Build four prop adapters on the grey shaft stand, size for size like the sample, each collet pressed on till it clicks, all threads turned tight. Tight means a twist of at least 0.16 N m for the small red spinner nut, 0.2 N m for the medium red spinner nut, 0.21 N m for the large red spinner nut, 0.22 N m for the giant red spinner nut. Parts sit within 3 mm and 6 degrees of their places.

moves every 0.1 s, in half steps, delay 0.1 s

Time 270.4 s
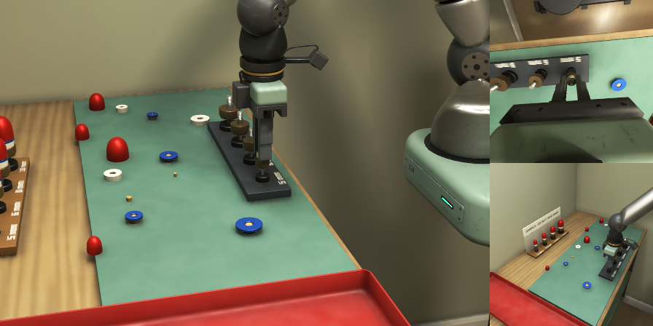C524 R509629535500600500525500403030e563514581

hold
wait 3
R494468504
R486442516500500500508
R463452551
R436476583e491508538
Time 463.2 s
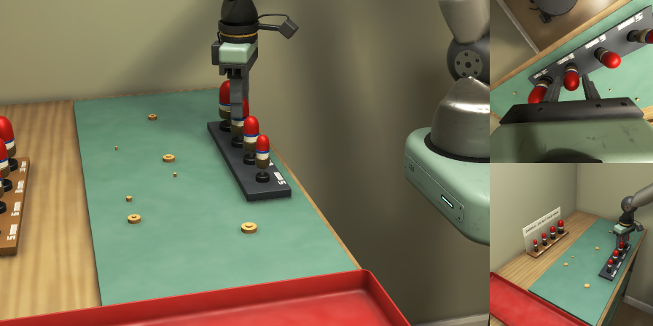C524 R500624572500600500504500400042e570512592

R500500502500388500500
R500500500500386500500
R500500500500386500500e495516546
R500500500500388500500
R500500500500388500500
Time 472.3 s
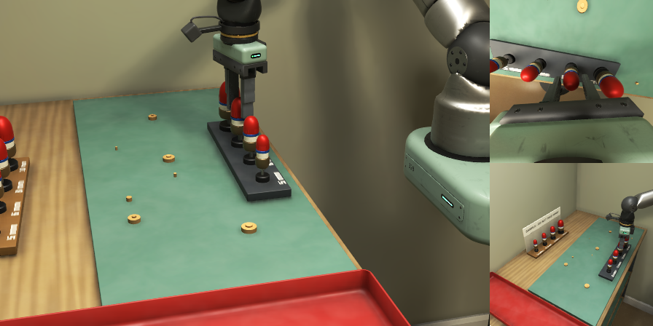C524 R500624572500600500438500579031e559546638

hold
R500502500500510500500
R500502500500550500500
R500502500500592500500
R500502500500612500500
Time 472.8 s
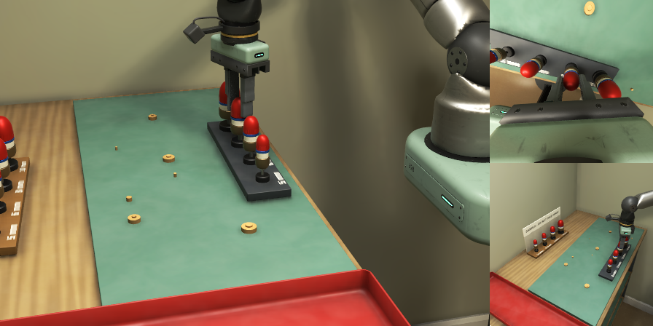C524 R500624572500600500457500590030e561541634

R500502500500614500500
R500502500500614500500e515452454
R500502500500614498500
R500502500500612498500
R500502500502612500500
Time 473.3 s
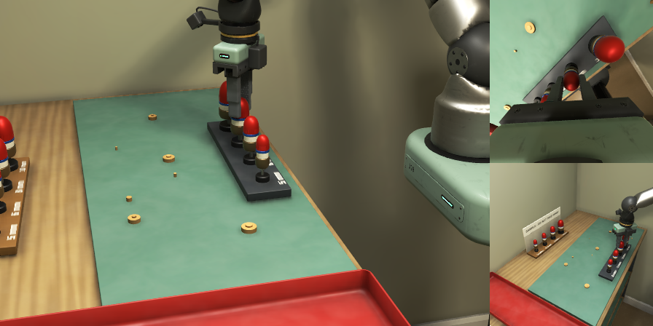C524 R500625572500600499561500579030e565527621

R500502500502614500500e511458442
R500502500502614500500
R500502500500612500500
R500502500500612500500
R500502500500614500500e505480452
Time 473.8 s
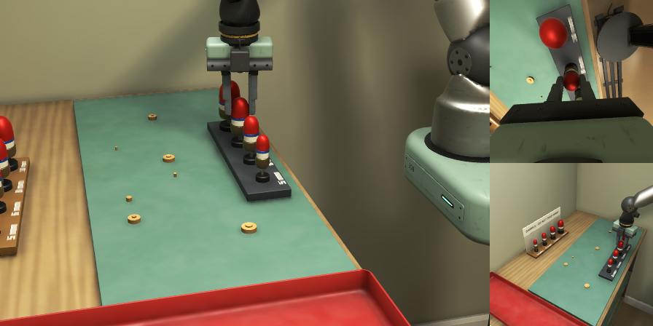C524 R500625572500600500598500481030e568517605

R500502500502614500500
R500502500500612500500
R500502500500612500500
R500500500500612500500e501490468
R500500500500612498500
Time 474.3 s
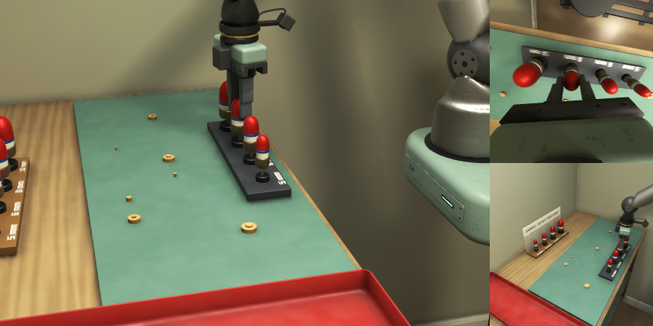C524 R500625572500600500528500404030e570513593

R500500500500614500500
R500500500500614500500
R500500500500612500500
R500500500500614500500e500498482
R500500500500614500500
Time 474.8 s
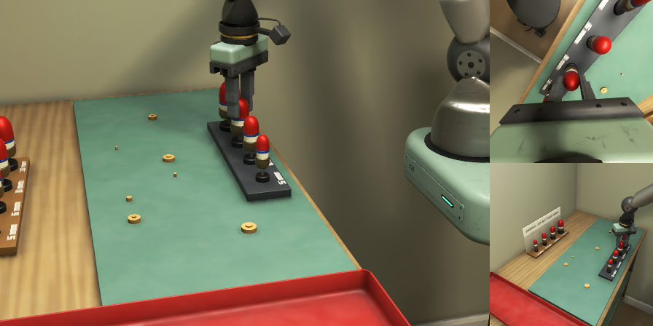C524 R500625572500600500428500431030e570511586

R500500500500614500500
R500500500500616500500
R500500500500616500500
R500500502500614500500
R500500500500614500500e502498490
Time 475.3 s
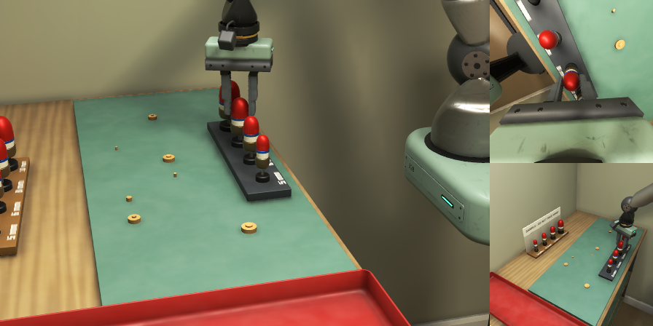C524 R500625572500600500406500533031e570510580

R500500500500614500500
R500500500500608500500
R500500500500566500500
R500500500500522500500
hold
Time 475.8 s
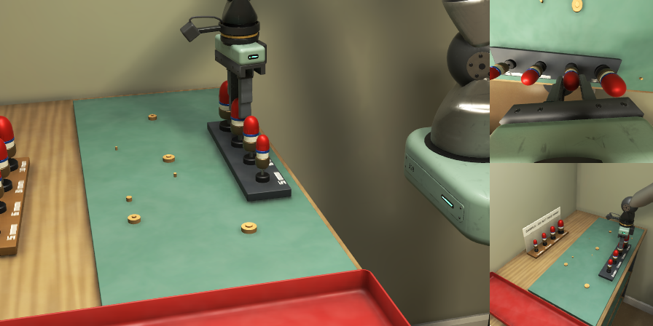C524 R500625572500600500461500592031e571510578

hold
R498500500500502500512
hold
R500500500
hold
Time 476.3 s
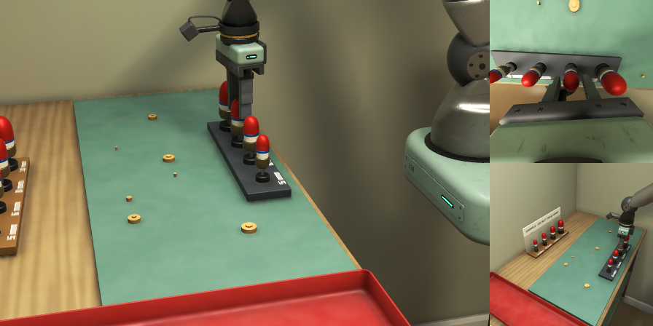C524 R500625572500600500462500593043e570510578

hold
hold
R500476500
R502448500
R510424502
R520412506
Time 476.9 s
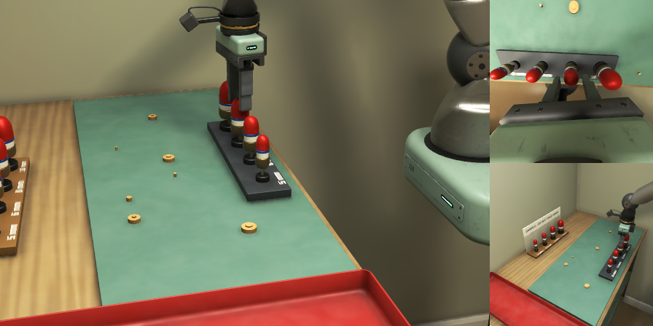C524 R500617572500600500462500593043e577508576

R538410509
R552418513
R556428515
R552438513
R538450509
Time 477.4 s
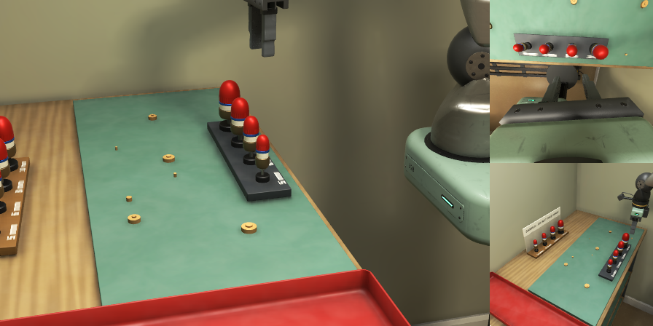C524 R512594575499600500463500593043e599504571

R522462506
R508482504
R502496502
R500500500
hold
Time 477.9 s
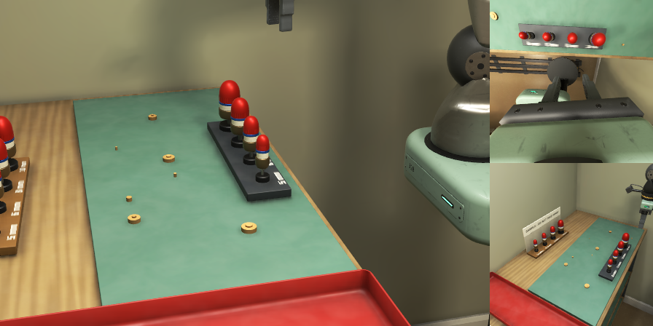C524 R517587576500600500462500593043e603504569

hold
hold
hold
hold
hold
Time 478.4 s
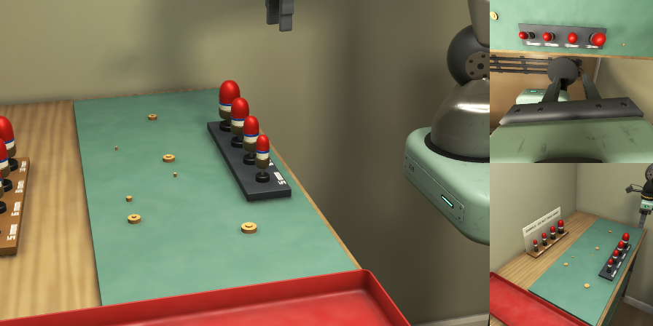C524 R517587576500600500462500593043e603504569

hold
hold
hold
hold
hold
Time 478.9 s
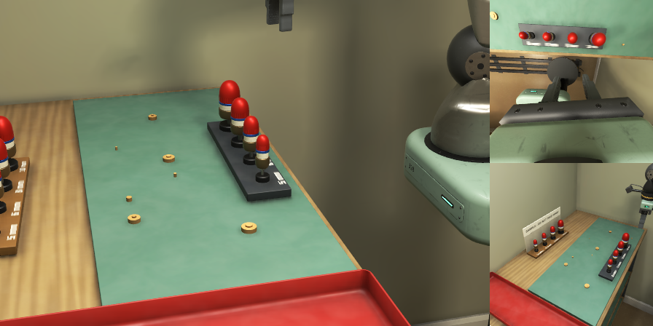C524 R517587576500600500462500593043e603504569

done
